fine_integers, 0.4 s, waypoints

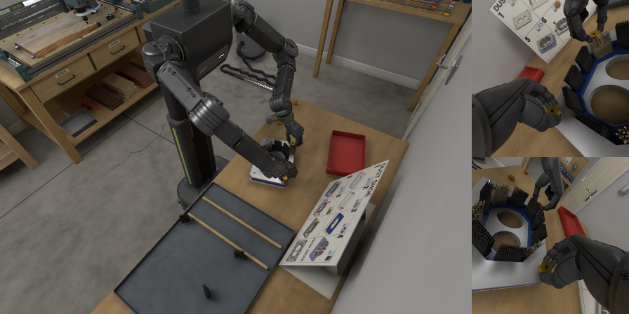R 547 -105 905, 1 1 -100, 25 97 2, 16, tips 13 23 104, 20 53 105, 4 51 105, -8 34 48, -18 34 43. L 482 74 905, 0 1 -100, -99 12 0, 16, tips 13 -24 104, 20 -52 105, 5 -54 105, -8 -34 48, -18 -35 43. Base. Camera 823 -736 1873, -41 48 -78, 80 59 -5
54746,-10495,90542,3977,31091,227,1612,1268,2319,10421,2016,5303,10511,449,5079,10475,-805,3438,4804,-1785,3374,4345,48179,7404,90470,-20830,23443,156,1630,1254,-2385,10400,2029,-5170,10498,493,-5379,10490,-805,-3419,4830,-1814,-3460,4348,0,0,0

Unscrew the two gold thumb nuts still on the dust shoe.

54686,-10780,90526,-219,31422,-25,126,1373,3985,9915,1821,4335,10216,446,4551,10251,-904,3551,4692,-1785,3487,4234,48135,7513,90496,-23907,20156,97,168,1502,-3683,10004,1830,-4576,10300,464,-4491,10120,-804,-3531,4720,-1771,-3399,4386,5,-10,0
